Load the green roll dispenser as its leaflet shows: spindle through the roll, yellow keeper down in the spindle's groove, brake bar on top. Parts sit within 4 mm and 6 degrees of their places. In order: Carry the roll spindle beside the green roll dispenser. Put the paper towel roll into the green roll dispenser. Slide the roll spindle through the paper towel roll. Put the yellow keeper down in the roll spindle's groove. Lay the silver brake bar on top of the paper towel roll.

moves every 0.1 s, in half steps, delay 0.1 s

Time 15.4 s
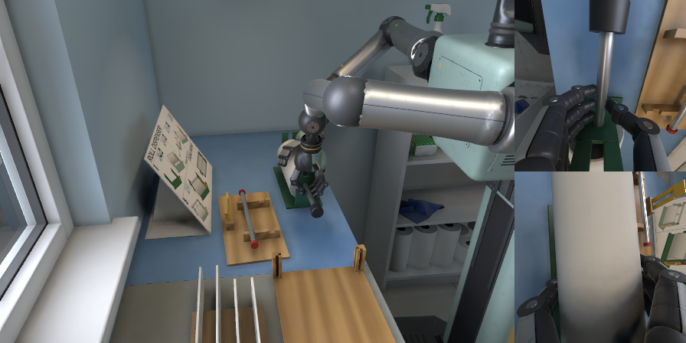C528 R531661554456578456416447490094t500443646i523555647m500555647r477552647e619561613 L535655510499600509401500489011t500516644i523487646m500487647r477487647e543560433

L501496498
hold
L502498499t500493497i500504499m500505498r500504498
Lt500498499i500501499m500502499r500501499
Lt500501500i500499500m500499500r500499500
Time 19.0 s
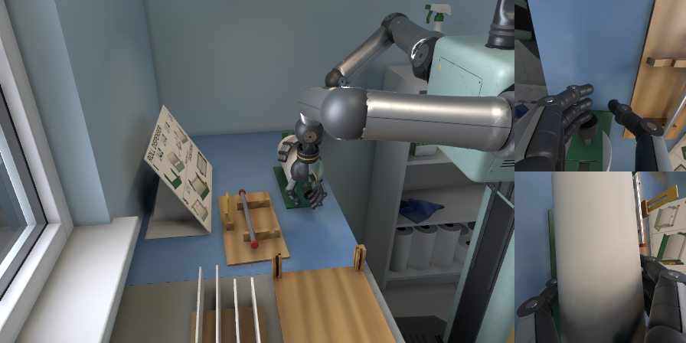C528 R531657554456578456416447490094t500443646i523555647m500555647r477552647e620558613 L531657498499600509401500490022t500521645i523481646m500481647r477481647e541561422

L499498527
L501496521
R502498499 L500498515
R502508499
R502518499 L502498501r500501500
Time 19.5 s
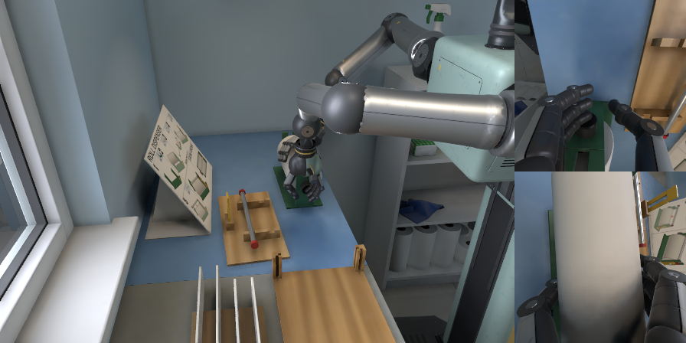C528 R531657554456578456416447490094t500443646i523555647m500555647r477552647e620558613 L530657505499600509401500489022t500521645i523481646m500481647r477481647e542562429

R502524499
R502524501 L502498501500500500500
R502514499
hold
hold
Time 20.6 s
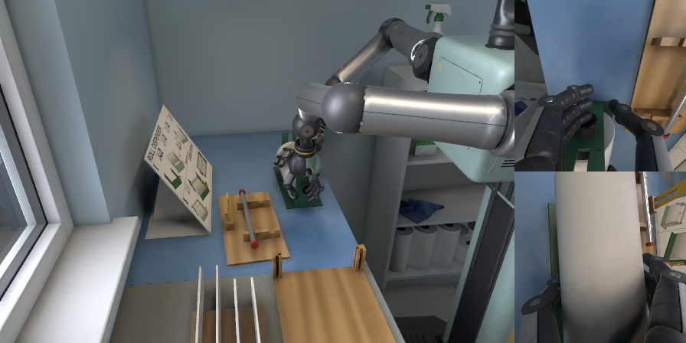C528 R531663554456578456416447490109t500437648i523580643m500563648r477585641e618562613 L530657505499600509401500490022t500521645i523481646m500481647r477481647e542562430

Rt500487497i500521487r500513491
Rt500493498i500511491r500510492
Rt500496499
Rt500498500
Rt500499500
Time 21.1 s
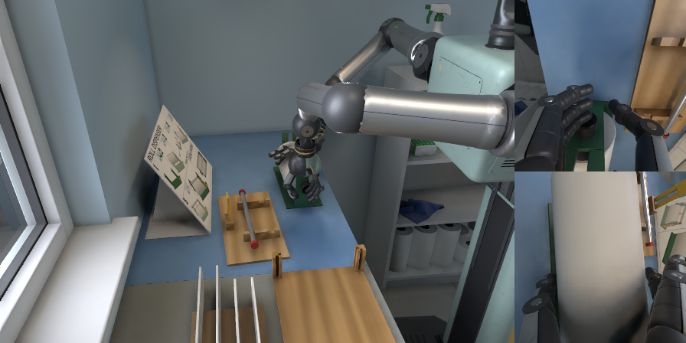C528 R531663554456578456416447490126t500425645i523598633m500574646r477601630e618562613 L530657505499600509401500490022t500521645i523481646m500481647r477481647e542562430

Ri500507494
hold
Ri500504496
hold
hold
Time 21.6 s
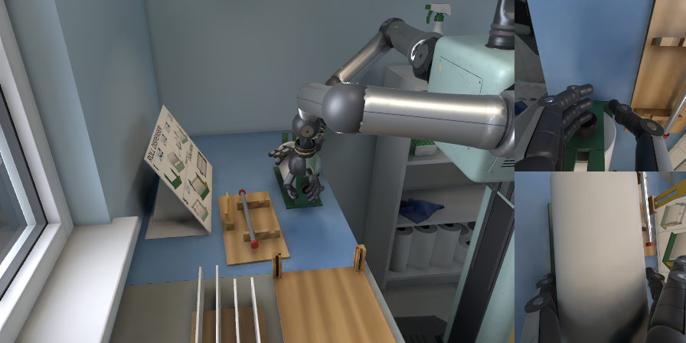C528 R531663554456578456416447490126t500424645i523601631m500574646r477602630e618562613 L530657505499600509401500490022t500521645i523481646m500481647r477481647e542562430

R506492502i500504497 L501498496
R511482507i500504496 L502496492
R520466518 L502492486
R529450524t500501500i500501499m500498500 L499486479
R537432531t500505500m500495500 L494476476500502500500
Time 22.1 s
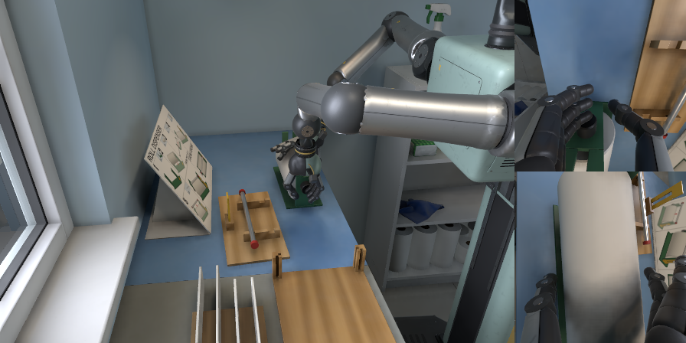C528 R533658557456578456416447490126t500424645i523602629m500574646r477602630e620557613 L530656504499600510401500490022t500521645i523481646m500481647r477481647e542561428

R540420536t500508500m500492500 L490466475e498474483
R533410530t500510500m500490500 L487460478500502500500e500470485
R525400521t500510500m500490500 L485460486500504500500e502470492
R516400510t500509500m500489500 L484464491e502480499
R507404504t500508500m500489500 L485468494500502500500e502482499
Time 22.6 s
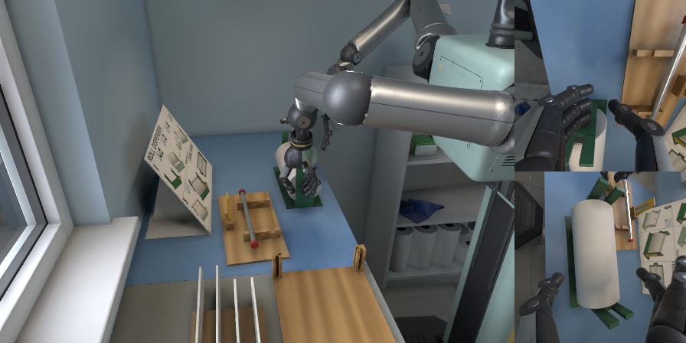C528 R542631565455578457416447490104t500437646i523603629m500559647r477602630e635528604 L526646499500600510400500492022t500521645i523481646m500481647r477481647e542554423

R502426499t500506499m500489500 L490476497500502500500
R501452498t500506499m500489500 L495484497
R502478499t500506499m500488500
R502492499t500508500m500488500
Rt500509500m500488500
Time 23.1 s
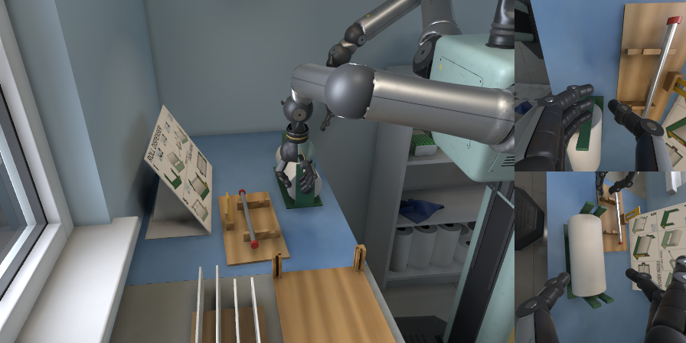C528 R542620565456578456416447490079t500446645i523603629m500542647r477602630e640522600 L524642498500600510400500493022t500521645i523481646m500481647r477481647e542551423

Rt500509500m500495500 L502498499
Rt500509500m500495500
Rt500509500m500496500
Rt500509500 B500501506
Rt500509500 B499504517
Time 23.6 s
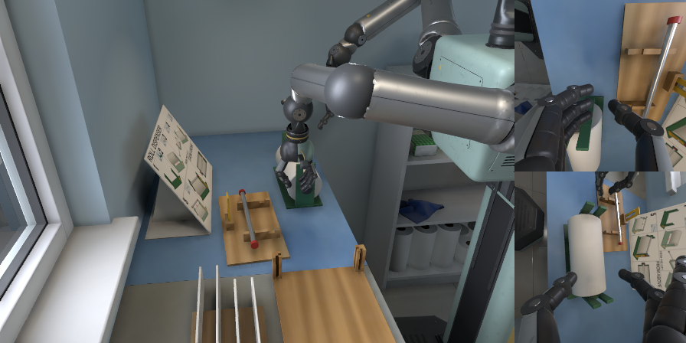C528 R541620564456578456416447490058t500458645i523603629m500534647r477602630e640522600 L524642498500600509400500493022t500521645i523481646m500481647r477481647e542551422

Rt500503500m500494499 B498507530
Rt500509498i500495504m500483496r500496503 B497510542
Rt500502500i500499500m500501500r500501499 B497512552
Rt500503500i500501499m500505501r500501499 B496514560
Ri500503498 B495516567
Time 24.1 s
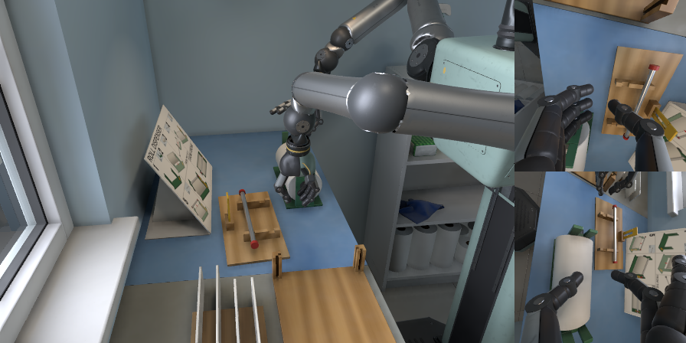C528 R528620540464578449419447476046t500465645i523601630m500529646r477602630e620522592 L522642472498600509403500476022t500521645i523481646m500481647r477481647e553551400

B495517573
B495517577
R502496499502500501500 B494517576
R502498501 B494518576
B495517572
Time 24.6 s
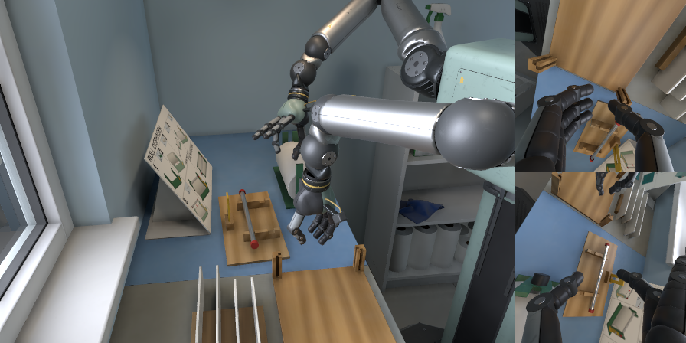C528 R516620497479579442429447454049t500465645i523603629m500533647r477602629e590522572 L530642429496600509413500450022t500521645i523481646m500481647r477481647e579551369

B495515569
B496513560
B497512551
B497510541
B498507529
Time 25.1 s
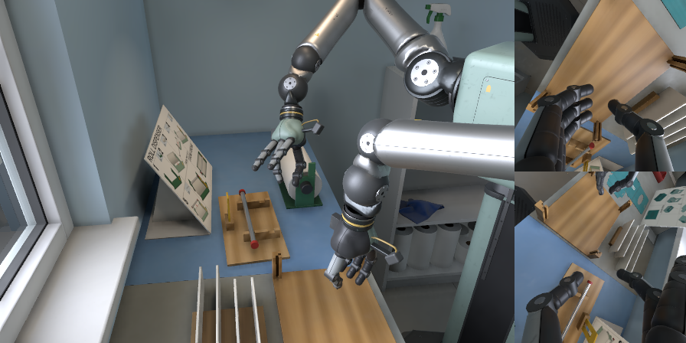C528 R516620462492579439440447440049t500465645i523603629m500533647r477602629e572522551 L543642399494600507426500433022t500521645i523481646m500481647r477481647e604551351

B499504517
hold
hold
hold
hold
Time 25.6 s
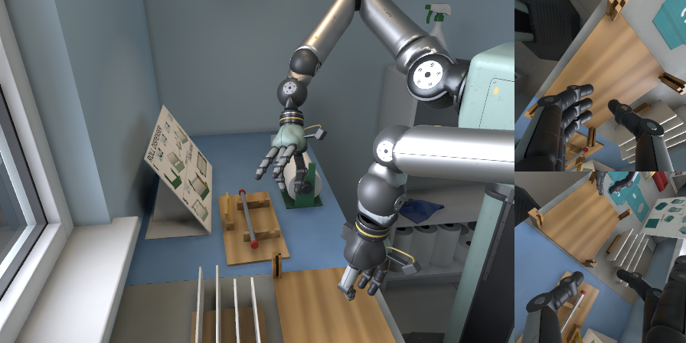C528 R516620458494578438442447438049t500465645i523603629m500533647r477602629e569522548 L546642396494600507428500431022t500521645i523481646m500481647r477481647e608551349

hold
hold
hold
hold
R494506509504494501500
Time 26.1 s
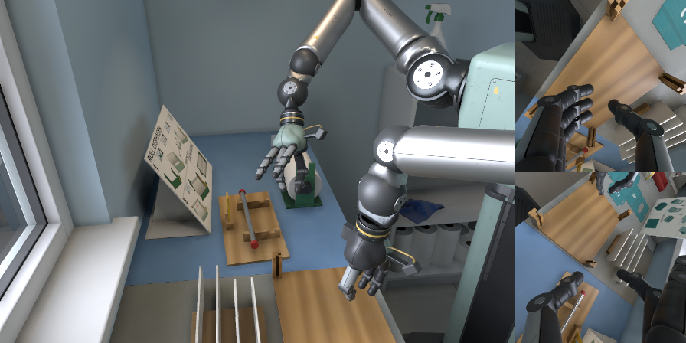C528 R516620458494578438442447438049t500465645i523603629m500533647r477602629e569522548 L546642395494600507428500431022t500521645i523481646m500481647r477481647e608551349

R485516517509488505500
R469534531517478507500
R455548544525468509500
R441560557530460510500
R434562561532456511500e422508442
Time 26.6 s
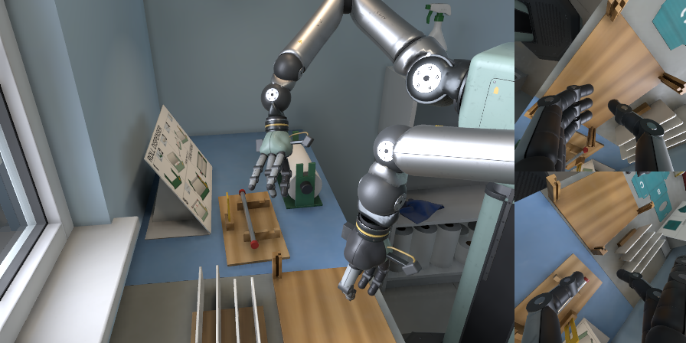C528 R506631468502588453463457418049t500466645i523603629m500533647r477602629e558524542 L546642396494600507428500431022t500521645i523481646m500481647r477481647e608551349

R430552562533458509500
R429536558532460504500e426518435
R428516553530464498500e428528435
R426500551527470493500e431524424
R427494549525472490500e434510400
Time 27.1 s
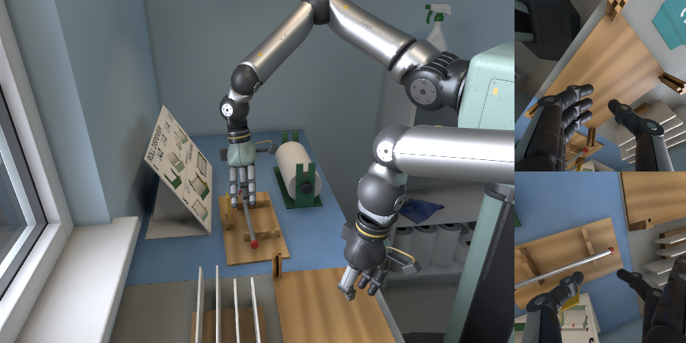C528 R488640483513597479494479402049t500466645i523603629m500533647r477602629e542527528 L546642395494600507428500431022t500521645i523481646m500481647r477481647e608551349

R427492549526472488500e433504370
R435492543523474490500e440512366
R453494529517480492500
R474496518509488496500
R491496510504494499500
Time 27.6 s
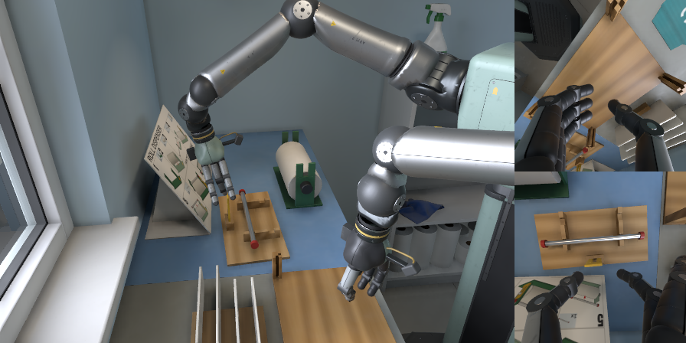C528 R471639493525597501515498401049t500466645i523603629m500533647r477602629e527530500 L545642395494600507428500431022t500521645i523481646m500481647r477481647e608551349

hold
hold
hold
R506504502502502501500t500501500m500499500
R507514504504502501500t500504499i500499501m500494499r500498501
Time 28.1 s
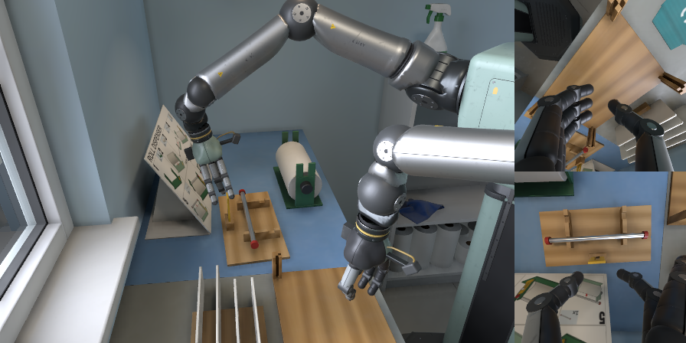C528 R471639494526597503516499401049t500466645i523603629m500533647r477602629e526531497 L546642395494600507428500431022t500521645i523481646m500481647r477481647e608551349

R510528509504504501500t500501500i500500499m500499500r500501500
R512536509504504501500
R514538508i500501499
R514536504t500501500i500502498m500498500
R512526501t500505500m500494500
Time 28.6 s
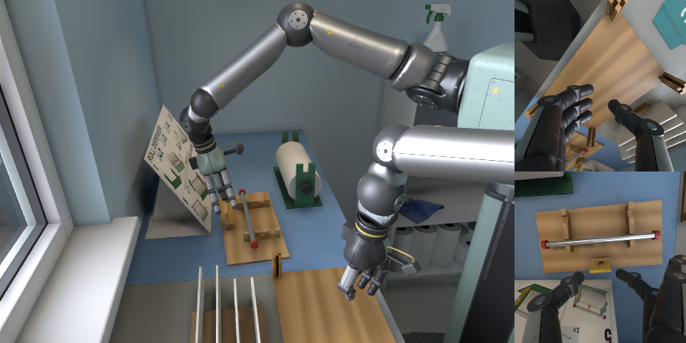C528 R473649496525597505514502401046t500467645i523600632m500531647r477603629e525535498 L546642396494600507428500431022t500521645i523481646m500481647r477481647e608551349

R508514500t500509500m500495500
R506506502500500500500t500507500m500495500
R504500501m500495500
Rt500504500m500495500
Rm500495499r500499501
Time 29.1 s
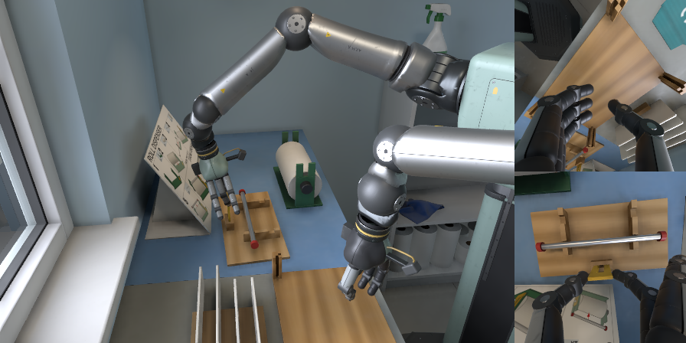C528 R474651497526596505514502401033t500474645i523599632m500524647r477603629e524537499 L546642396494600507428500431022t500521645i523481646m500481647r477481647e608551349

Rt500507498i500500499m500490497r500495504
Rt500511496i500497503m500484494r500494505
Ri500494505r500494505
Rt500511497i500494504m500484495r500494505
Ri500494504r500494505
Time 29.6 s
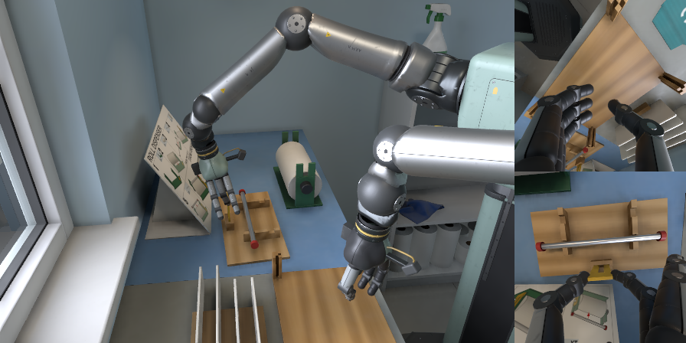C528 R474651497526596505514502401030t500476644i523595636m500523646r477597634e524536499 L546642396494600507428500431022t500521645i523481646m500481647r477481647e608551349

R504490499i500496503r500493505
R504480499i500494504r500493504
R504464499r500493504
R505450503500502500500i500498501r500493504
R508440517500506500500i500499500r500493504
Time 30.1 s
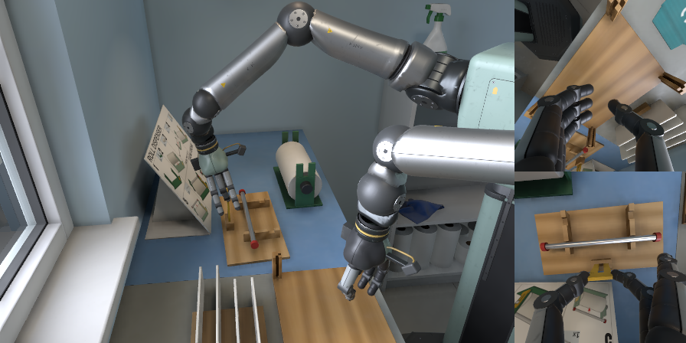C528 R474644497525597505514502401030t500476645i523586642m500523646r477586641e526532499 L546642396494600507428500431022t500521645i523481646m500481647r477481647e608551349

R512438534501514502500i500499501r500493504
R519448567503524505500i500497502
R527460594503534505500
R533472610501542504500i500501499r500498501
R534478615502544507500i500501499
